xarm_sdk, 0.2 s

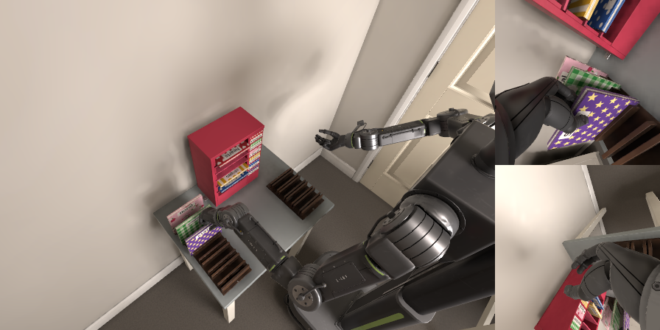R 525 -179 232, 89 42 14, 15 0 -99, 29, tips 13 18 105, 20 61 106, 5 60 105, -8 33 55, -18 32 50. L 540 416 131, 1 34 -94, -100 0 0, 6, tips 13 -26 104, 21 -45 106, 5 -45 105, -8 -33 51, -17 -32 46. Base. Camera 147 619 1076, 43 -42 -80, -67 -75 4
right.set_servo_cartesian([525.1, -179.1, 232.3, -81.9, -3.6, -65.1])
right.set_gripper_position(309)
right.move_thumb(12.6, 18.4, 104.6)
right.move_index(20.4, 60.7, 105.5)
right.move_middle(5.4, 59.9, 105.1)
right.move_ring(-8.0, 33.3, 55.1)
right.move_little(-18.0, 32.4, 50.0)
left.set_servo_cartesian([539.8, 416.1, 130.7, -179.7, 20.1, -90.1])
left.set_gripper_position(64)
left.move_thumb(12.9, -26.2, 104.0)
left.move_index(20.6, -44.7, 105.9)
left.move_middle(5.0, -44.9, 104.6)
left.move_ring(-8.3, -33.3, 51.3)
left.move_little(-17.2, -32.4, 46.2)
base.move(0.0, 0.0, 0.0)

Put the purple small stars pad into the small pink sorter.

right.set_servo_cartesian([525.2, -178.8, 232.3, -81.9, -3.6, -65.1])
right.move_thumb(12.8, 18.7, 104.1)
right.move_index(20.3, 60.6, 105.5)
right.move_middle(5.4, 60.0, 105.2)
right.move_little(-17.9, 32.4, 50.0)
left.set_servo_cartesian([539.6, 416.2, 133.7, -179.8, 20.1, -90.2])
left.set_gripper_position(0)
left.move_thumb(16.8, -56.7, 89.2)
left.move_index(15.2, -27.6, 96.6)
left.move_middle(4.2, -30.9, 96.1)
left.move_ring(-8.5, -33.4, 50.6)
left.move_little(-16.4, -31.5, 45.7)
